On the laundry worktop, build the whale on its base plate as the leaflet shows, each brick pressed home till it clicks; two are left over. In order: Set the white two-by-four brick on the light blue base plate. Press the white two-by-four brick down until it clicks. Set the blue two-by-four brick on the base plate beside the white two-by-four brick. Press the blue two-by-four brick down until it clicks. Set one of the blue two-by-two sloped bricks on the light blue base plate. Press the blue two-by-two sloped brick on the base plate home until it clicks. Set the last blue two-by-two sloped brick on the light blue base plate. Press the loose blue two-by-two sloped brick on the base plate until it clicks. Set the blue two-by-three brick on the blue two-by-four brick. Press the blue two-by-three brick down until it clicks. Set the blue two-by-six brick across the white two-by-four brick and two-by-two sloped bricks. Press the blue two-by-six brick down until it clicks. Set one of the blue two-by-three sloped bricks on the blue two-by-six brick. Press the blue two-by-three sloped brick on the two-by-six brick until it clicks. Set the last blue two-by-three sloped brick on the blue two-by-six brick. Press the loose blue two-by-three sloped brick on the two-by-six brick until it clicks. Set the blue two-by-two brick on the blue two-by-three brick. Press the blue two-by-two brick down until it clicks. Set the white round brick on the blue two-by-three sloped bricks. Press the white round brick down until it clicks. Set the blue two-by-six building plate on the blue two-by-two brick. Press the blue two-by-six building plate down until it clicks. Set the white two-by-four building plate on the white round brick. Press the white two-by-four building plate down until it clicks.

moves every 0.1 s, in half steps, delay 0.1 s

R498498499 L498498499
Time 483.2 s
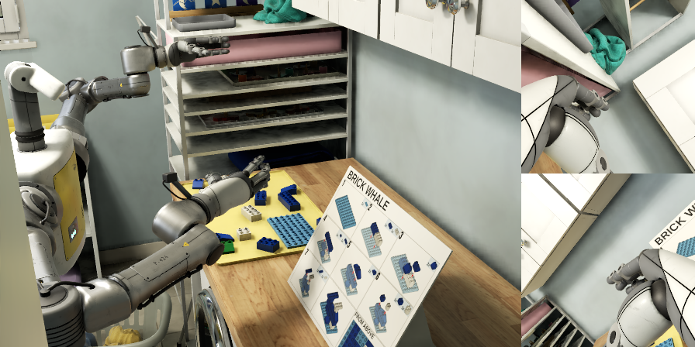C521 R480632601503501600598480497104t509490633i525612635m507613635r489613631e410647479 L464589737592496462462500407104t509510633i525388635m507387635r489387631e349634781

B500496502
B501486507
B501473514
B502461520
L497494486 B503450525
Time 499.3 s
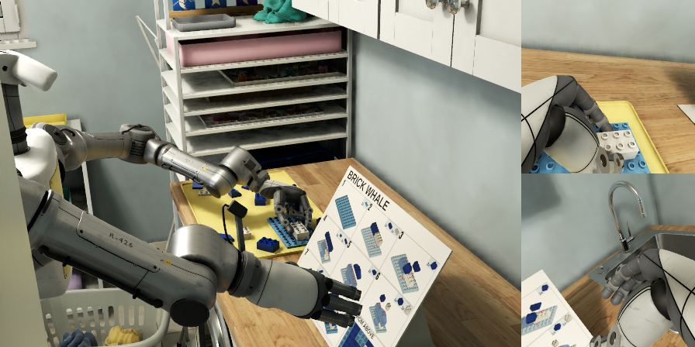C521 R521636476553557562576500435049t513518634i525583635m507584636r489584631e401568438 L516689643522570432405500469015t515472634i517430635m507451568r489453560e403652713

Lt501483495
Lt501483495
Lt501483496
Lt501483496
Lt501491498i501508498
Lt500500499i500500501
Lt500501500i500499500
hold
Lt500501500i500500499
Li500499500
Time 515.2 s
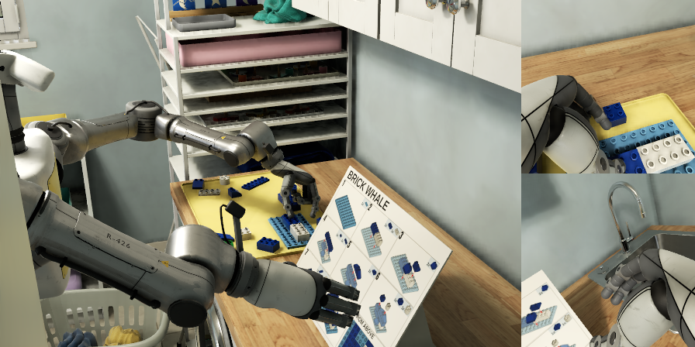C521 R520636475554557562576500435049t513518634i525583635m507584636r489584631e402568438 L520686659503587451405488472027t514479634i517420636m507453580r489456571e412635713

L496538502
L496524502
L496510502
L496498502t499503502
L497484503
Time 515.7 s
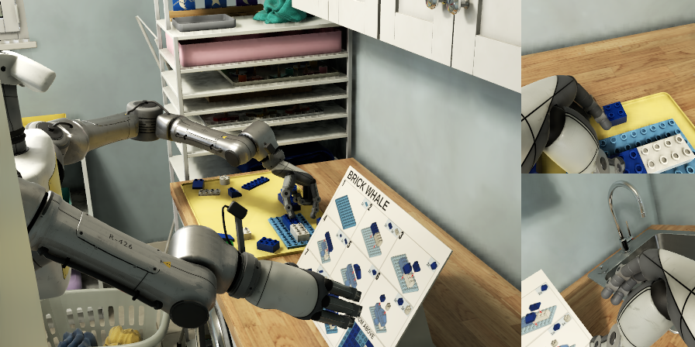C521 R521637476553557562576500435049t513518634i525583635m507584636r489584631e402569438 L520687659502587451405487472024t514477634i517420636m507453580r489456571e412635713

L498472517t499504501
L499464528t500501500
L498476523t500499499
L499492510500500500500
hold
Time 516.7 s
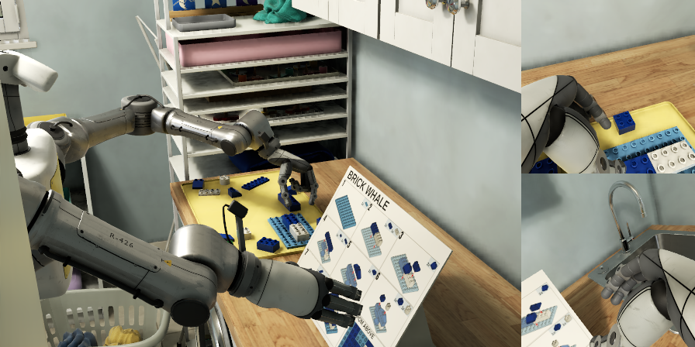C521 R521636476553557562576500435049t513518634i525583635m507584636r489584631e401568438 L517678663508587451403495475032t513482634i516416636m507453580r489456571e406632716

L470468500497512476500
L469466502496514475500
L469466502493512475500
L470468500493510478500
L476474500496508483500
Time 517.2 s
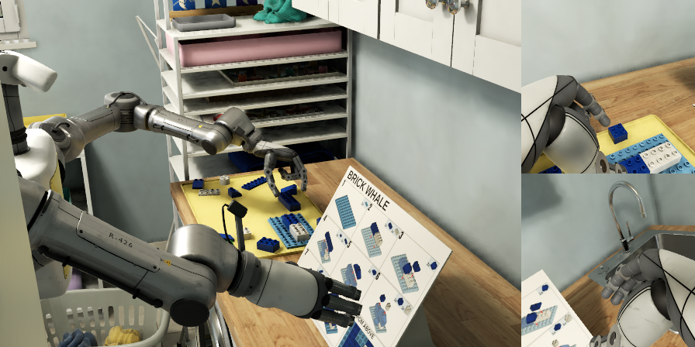C521 R521636476553557562576500435049t513518634i525583635m507584636r489584631e401569438 L511670663520583448402514484035t513484634i517414636m507453580r489456571e395630721

L480480501497506489500
L489488501
hold
L499498499500500500500
hold
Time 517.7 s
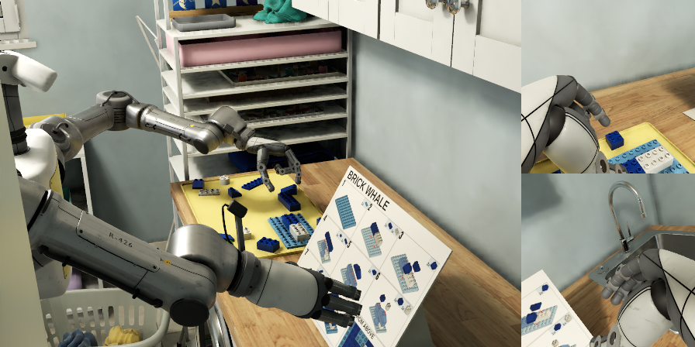C521 R521636476553557562576500435049t513518634i525583635m507584636r489584631e401569439 L508666663524580445403520487035t513485634i517414636m507453580r489456571e389630722

hold
hold
L500496500500502497500
L507486498502504491500e507498498
L514470494505506483500e510488498
L521456486507512471500e515484498
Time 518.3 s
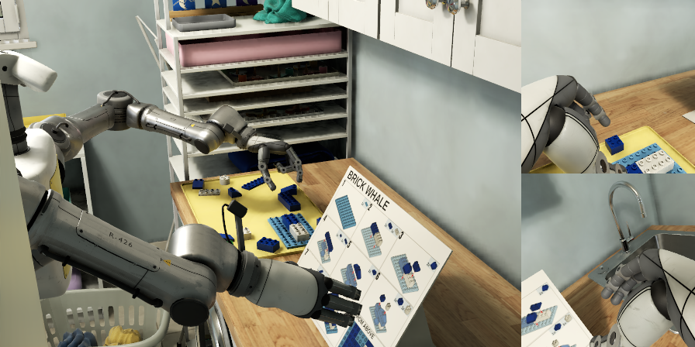C521 R521636476553557562576500435049t513518634i525583635m507584636r489584631e401568439 L510664663526580446404524489035t513485634i517414636m507453580r489456571e390629722

L523442478509518463500e517482496
L518432468511524458500e517478496
L509426457515532454500e519472493
L496428445519542449500
L477434433522552449500e519468493
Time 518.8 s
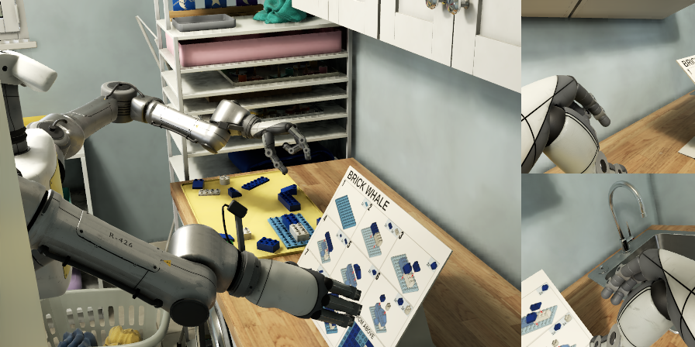C521 R521636476553557562576500435049t513518634i525583635m507584636r489584631e401569439 L515646653544572447423561519035t513485634i517414636m507453580r489456571e394622721

L457448426526560453500e521462492
L431470424531568460500e525454487
L409500434537576468500e518452489
L390526452543580477500
L379550479546582488500
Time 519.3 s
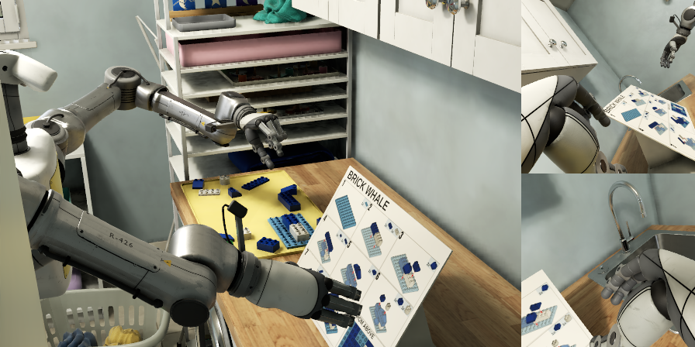C521 R521636476553557562576500435049t513518634i525583635m507584636r489584631e401568439 L496641635534576444476564573035t513485634i517414636m507453580r489456571e398610719

L372566511551582500500
L372572543554576511500
L376568574556570518500e511454485
L386556596555562526500e512454484
L398540610555552531500e512458484
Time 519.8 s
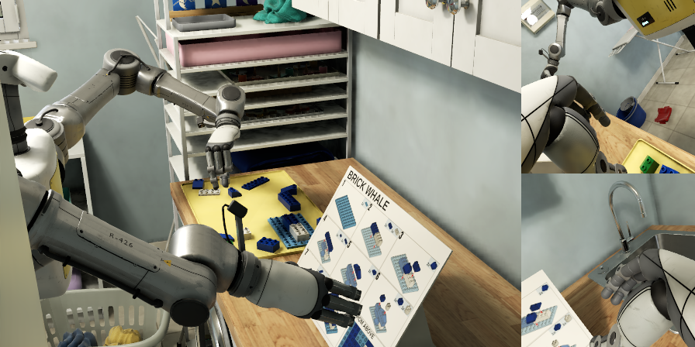C521 R521636476554557562576500435049t513518634i525583635m507584636r489584631e402568438 L462660649498597475530524592035t513485634i517414636m507453580r489456571e398598716

L412524612553542531500e511466485
L427508604548534530500e509470487
L441498589541526529500e508474488
L454492572532520524500e509480490
L469490553523514516500e508486491
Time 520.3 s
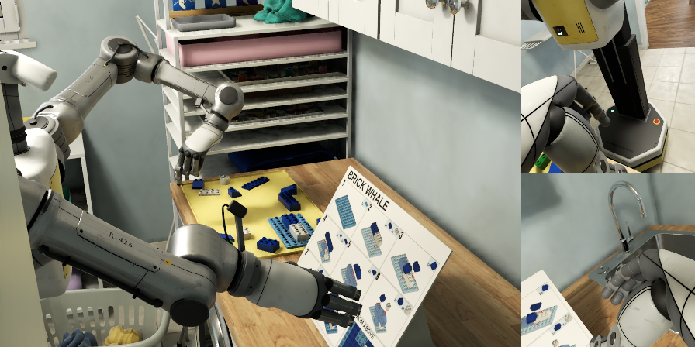C521 R521636476553557562576500435049t513518634i525583635m507584636r489584631e402568438 L443662677472594518553500585035t513485634i517414636m507453580r489456571e398590714

L482492529515506511500
L491496510506502505500
hold
hold
hold
hold
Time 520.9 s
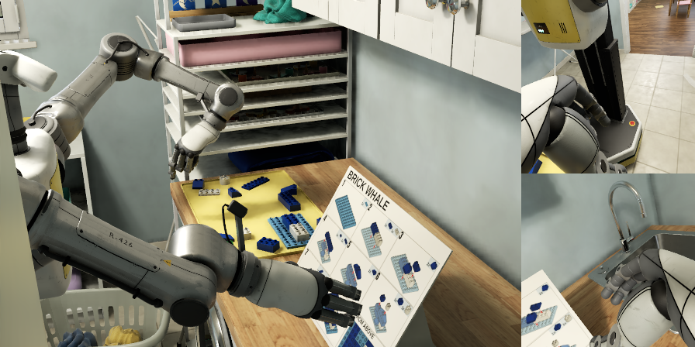C521 R521636476553557562576500435049t513518634i525583635m507584636r489584631e401568439 L440661681469592525556497583035t513485634i517414636m507453580r489456571e398589713

L501504511501506501500
L501512523504512504500
L503518532506518508500
L503520538508524510500
L503520541509528511500
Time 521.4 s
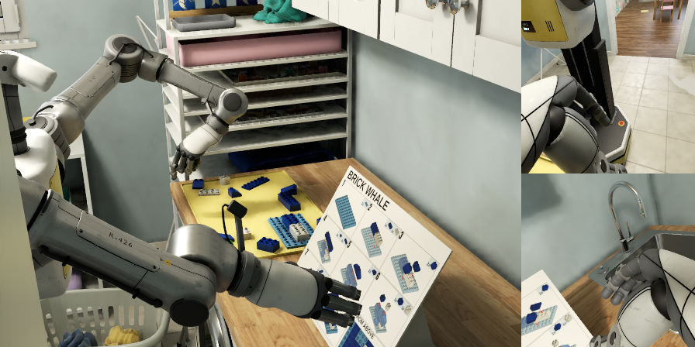C521 R521636476553557562576500435049t513518634i525583635m507584636r489584631e401568439 L441665688468589532566497575035t513485634i517414636m507453580r489456571e403591712

L503520541511532512500
L503520541512532511500
L501520538513532509500
L499520537513532509500
L500520535513534509500
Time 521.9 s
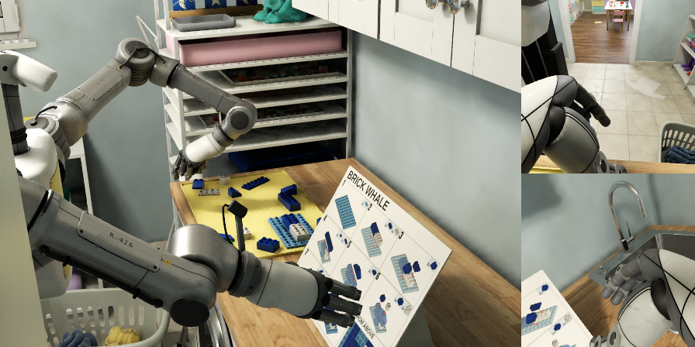C521 R521636476553557562576500435049t513518634i525583635m507584636r489584631e401568439 L442670699471582550585498553035t513485634i517414636m507453580r489456571e410593709

L502520534515534508500
L500520535516532506500e525498485
L500518535516532506500
L499518534514532505500
L498520536516532503500
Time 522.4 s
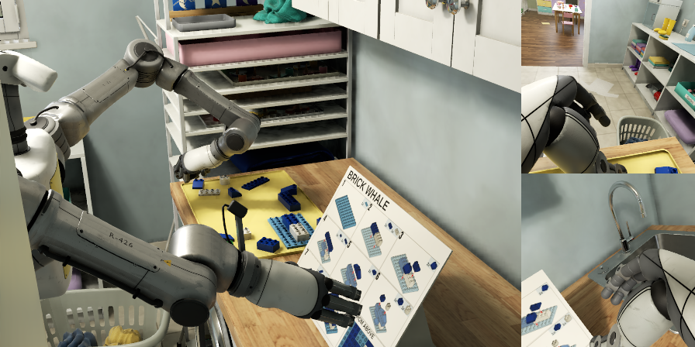C521 R521636476553557562576500435049t513518634i525583635m507584636r489584631e401568439 L444675708482573566596499528035t513485634i517414636m507453580r489456571e415593706

L498522538516532503500
L498522541516532503500
L498524544516532501500
L498522544514530499500
L498520538511526499500
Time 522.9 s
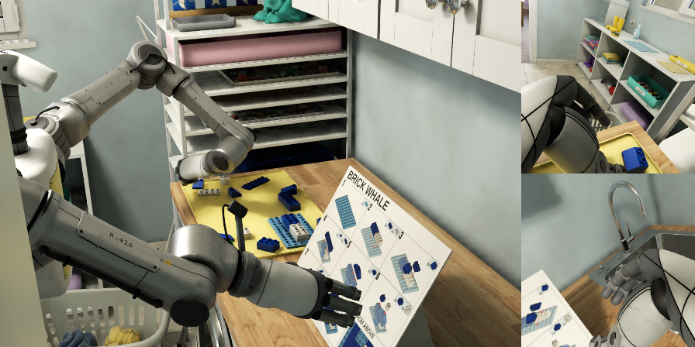C521 R521636476553557562576500435049t513518634i525583635m507584636r489584631e401568439 L445681720501563578600499499035t513485634i517414636m507453580r489456571e417594705

L497516533508518500500
L498514526506512500500
L498506514504506498500
hold
L497498500500500500500
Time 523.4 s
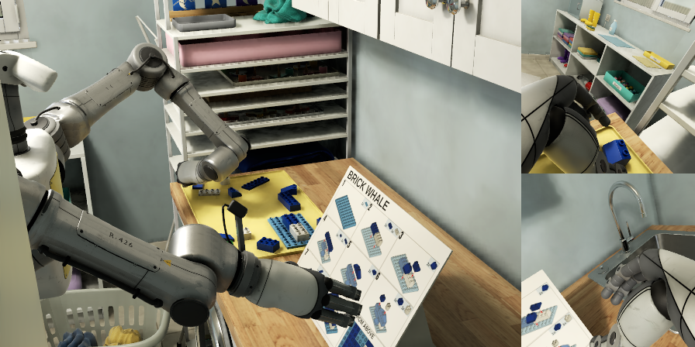C521 R521636476553557562576500435049t513518634i525583635m507584636r489584631e401568439 L445684727512557581599500486035t513485634i517414636m507453580r489456571e417595706

hold
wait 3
L497510516500498500500t501495500i500504500
L496522529t501491500i499507500
L497528530500498500500t502489500i500510500
L500528521t502490500i500511500
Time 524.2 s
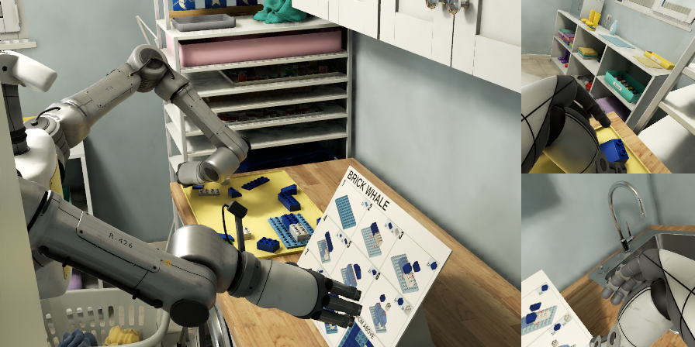C521 R521636476553557562576500435049t513518634i525583635m507584636r489584631e401568439 L445686729510558581599500487030t513481634i516417636m507453580r489456571e417597706

L498522511t501491500i500511500
L497512503t501493500i500506500
Lt500501499i500503499
Lt500495498i501509497m500500498r500500499
Lt501488496i502515495m500500496r500500497
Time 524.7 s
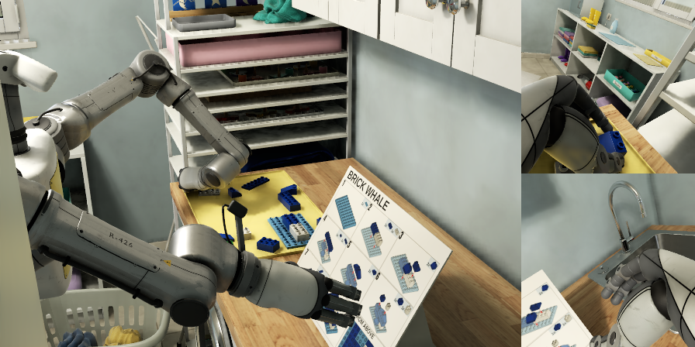C521 R521636476553557562576500435049t513518634i525583635m507584636r489584631e401568439 L445691732510557581599500488016t515472634i516427636m507453580r489456571e418600707

Lt501484496i502515496
Lt501488498i502510498m500500497r500500497
L499498501t500488498i501510498m500500497r500500497
L499486501t500489497i501511497m500500497r500500497
L501472496t500489497i501512497m500500497r500500497
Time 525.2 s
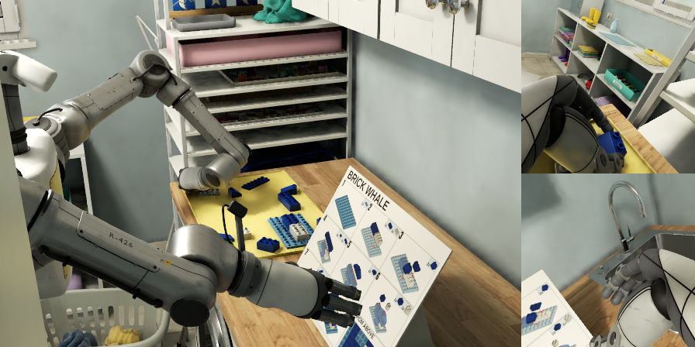C521 R521636476553557562576500435049t513518634i525583635m507584636r489584631e401568439 L445691732510558581599500488015t515471634i517428635m507452576r489456567e418600707

L511464475501506499500t501488497m500500497r500499497e509476487
L526466453501514499500t501488497i502513497m500500497r500499497
L540476431500522500500t501487497m500500497r500499497
L550488418500526500500t501487497i502513496m500500497r500499498
L554494414500530500500t501487497m500499497r500499498
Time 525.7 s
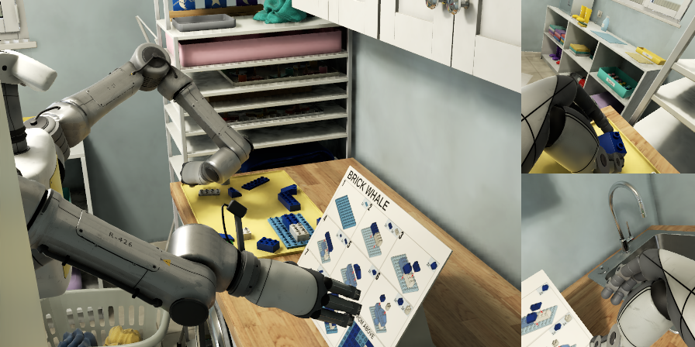C521 R521636476554557562576500435049t513518634i525583635m507584636r489584631e402568438 L451684723518557580598500478015t515471634i516429635m507452571r489455562e421595703

L554498414500532500500t501486497i502514496r500498499
L552500412500536500500t501486496
L551500414500538500500t501485496e552496445
L551498417500538500500t501485496i502514496e549492442
L550498418500538500500t501484496i502516496
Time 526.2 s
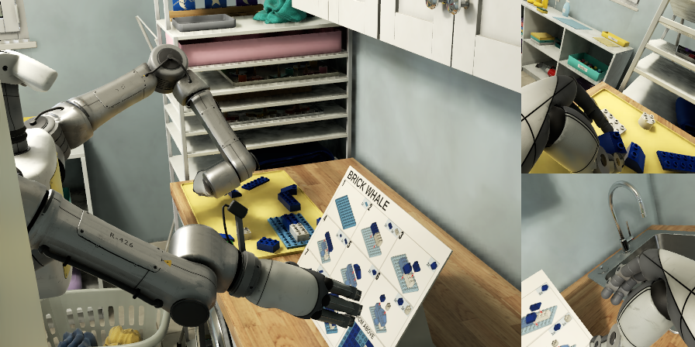C521 R521636476553557562576500435049t513518634i525583635m507584636r489584631e402568439 L467683700542557571586500449015t515471634i517429635m507451568r489453560e434594691

L550500418500538500500t501484496i502516495
L551500420499538499500t501484496
L551498420499538499500t501484496
L551498420500538500500t501484496
L554498417500536500500t501484496
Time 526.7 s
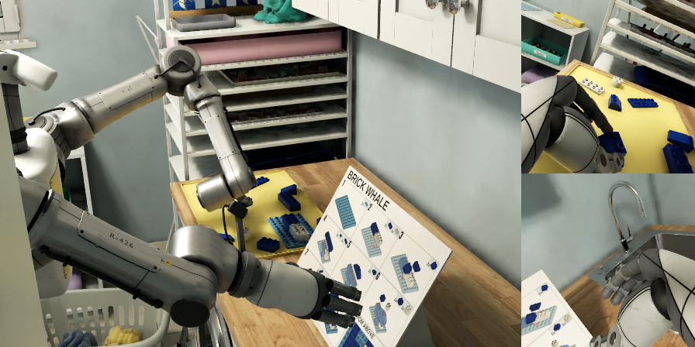C521 R521636476553557562576500435049t513518634i525583635m507584636r489584631e402568439 L483683674565557550561500421015t515471634i516429635m507451568r489453560e446593673

L554498417500534500500t501484496
L554498417499534499500t501484496e524496444
L552500418499532499500t501484496e523496442
L550500424500526500500t501484496
L545502433500520500500t501484496
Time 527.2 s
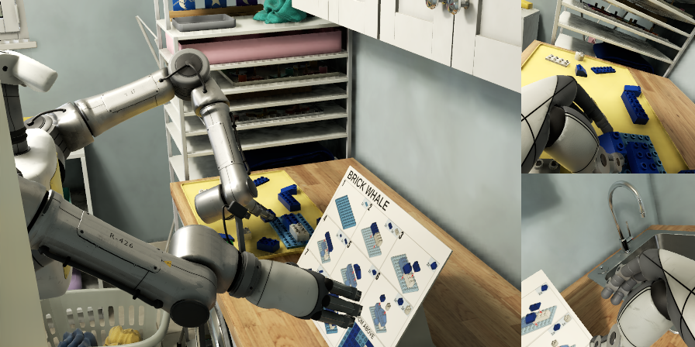C521 R521636476554557562576500435049t513518634i525583635m507584636r489584631e401568439 L499684651577557529535500406015t515471634i516429635m507451568r489453560e453592658

L529510453499514499500t501484496
L514518475t501484496
L505514491t500484496
L500506500t500484496
L496502502t500484496
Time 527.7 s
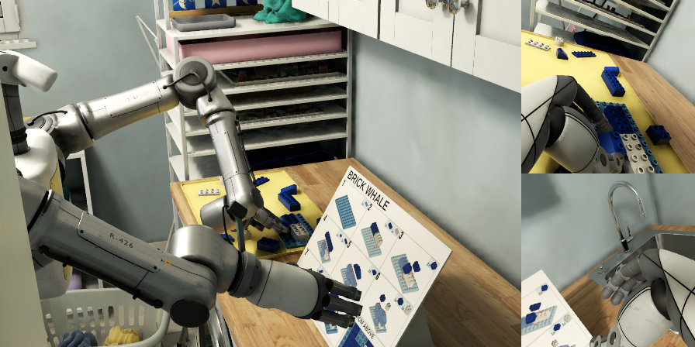C521 R521636476553557562576500435049t513518634i525583635m507584636r489584631e401568439 L505687641579557522527500404015t515472634i516429635m507451568r489453560e455595653

L496500502t500484496
Lt500484496
Lt500484496
Lt500484496
Lt500484496
Lt500484496
Lt500484496
L497500503t500484496
Lt500484496
Lt500484496
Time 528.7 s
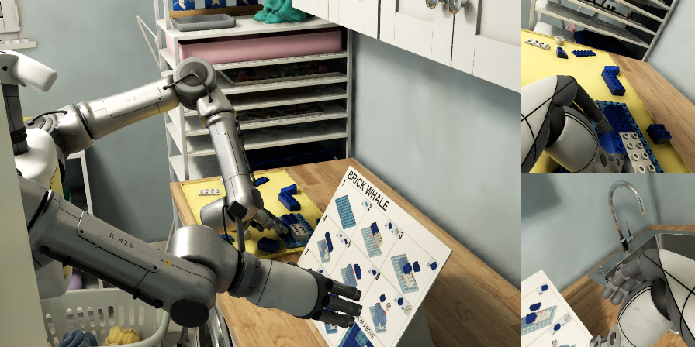C521 R521636476553557562576500435049t513518634i525583635m507584636r489584631e401568439 L505687641579557522527500404015t515472634i516429635m507451568r489453560e456596653

Lt500484496
L499500504t500484496
L503502508500502500500t500484496
L503504511t500484496
L502504510t500484496
L502504507t500484496
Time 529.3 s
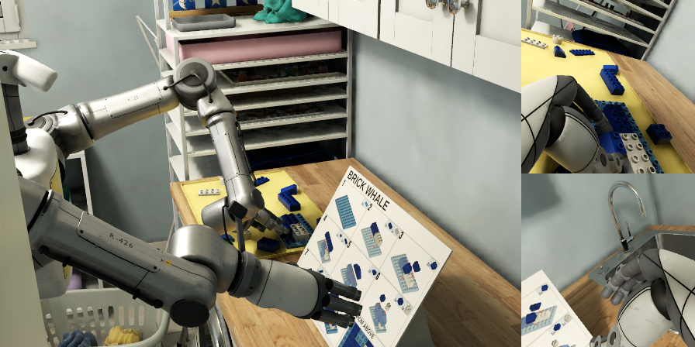C521 R521636476553557562576500435049t513518634i525583635m507584636r489584631e401568439 L506688643579557522526500404015t515472634i516429635m507451568r489453560e455596654

Lt500484496
L499502501t500484496
Lt500484496
Lt500484496
Lt500484496
Lt500484496
Lt499492498i501508498
Lt500501500i500501500
Li500499500
hold
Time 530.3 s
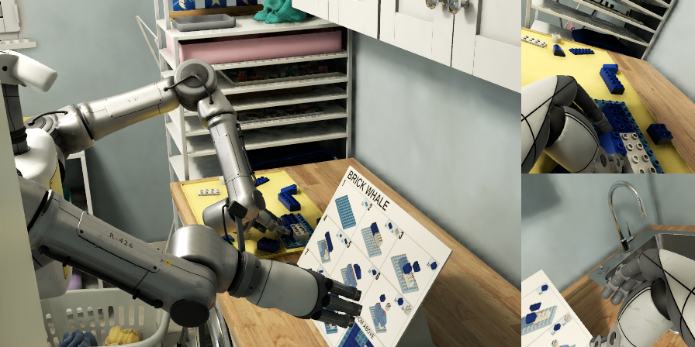C521 R521636476553557562576500435049t513518634i525583635m507584636r489584631e401568439 L507689643579557522526500404017t515473634i516428635m507451568r489453560e456597655

Lt500501500i500499500
Li500499500
Lt499505500i500495500m500500501
Lt499506500i500493500m500501506r500502505
Lt499504500m500502508
Lm500502508r500501506
Lm499500506r500501506
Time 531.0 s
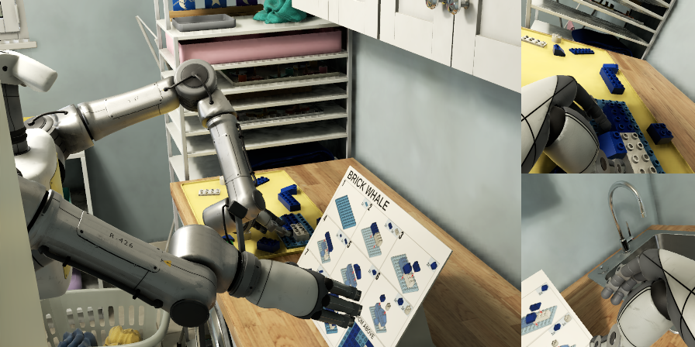C521 R521636476553557562576500435049t513518634i525583635m507584636r489584631e401568439 L507689643579557522526500404026t514479634i516420635m507453576r489455565e456597655

Lm499500504r500501505
L497496503r500502504
Lm500500502r500501502
L497488503
L497472503497498500500
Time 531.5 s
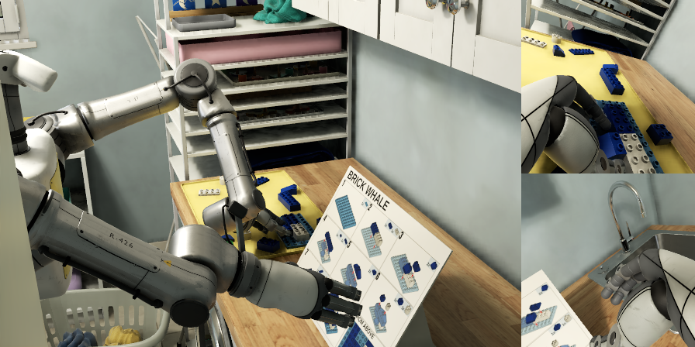C521 R521636476553557562576500435049t513518634i525583635m507584636r489584631e401568439 L507688644579557522526500403026t514479634i516420635m507454580r489457571e455596655

L495468506496492499500
L492476515491484498500
L493486520490478496500
L493496523488478495500
L493506520491482495500
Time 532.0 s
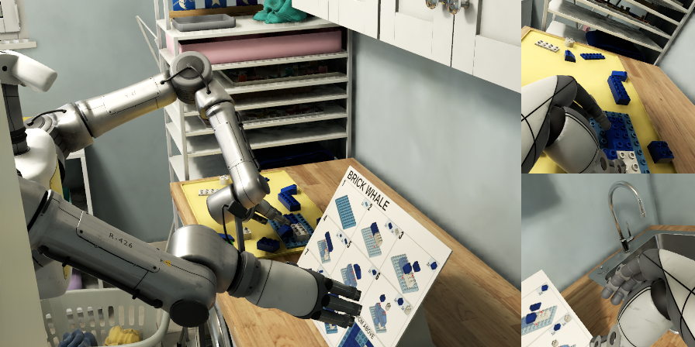C521 R521636476553557562576500435049t513518634i525583635m507584636r489584631e401568439 L506683647577557528538493408026t514479634i516420635m507453580r489457571e453593658

L492512515493486496500
L495514509494492497500
L496514504
L496516502
L496522502
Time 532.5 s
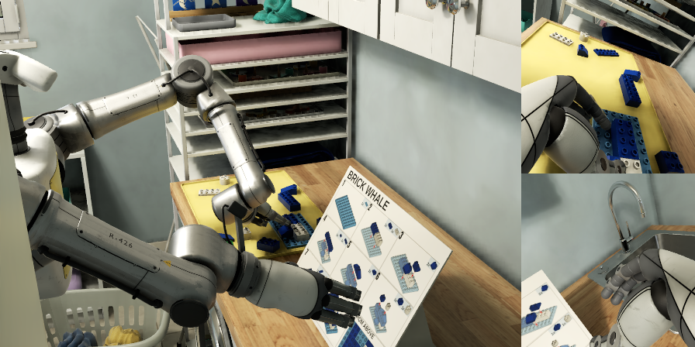C521 R521636475554557562576500435049t513518634i525583635m507584636r489584631e401568439 L505686649577556531546487412028t514480634i516420635m507453580r489457571e453596661

L497526503t500498500
L497530503
L497532503
L497532503
L497526503t500501501
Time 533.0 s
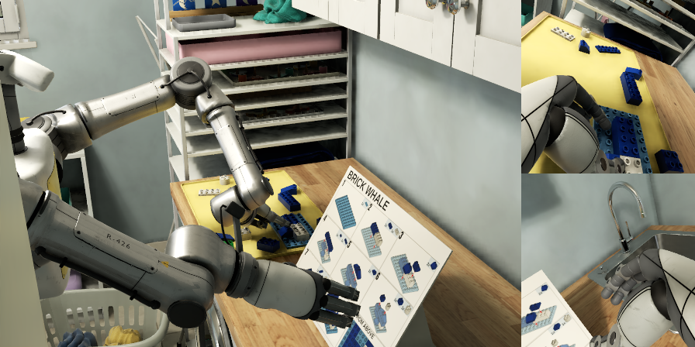C521 R520636475554557562576500435049t513518634i525583635m507584636r489584631e402568439 L505686649578554531545484412025t514477633i516420635m507453580r489457571e453598662

L496514504
L496502504
L497492503t500501501
L489480501
L470468500
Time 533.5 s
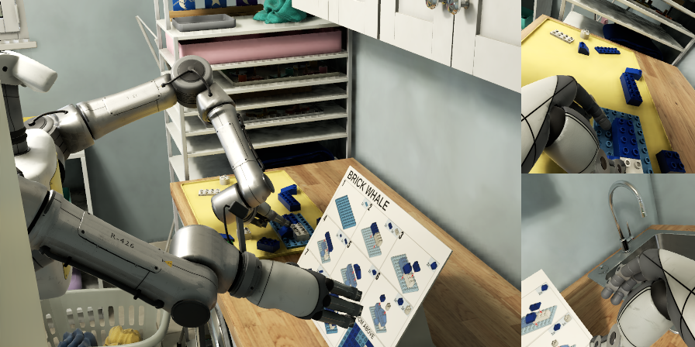C521 R521637476553557562576500435049t513518634i525583635m507584636r489584631e402568439 L505686649576557530545486412026t514479634i516420635m507453580r489457571e453596662

L466470499
L480484501
hold
hold
hold
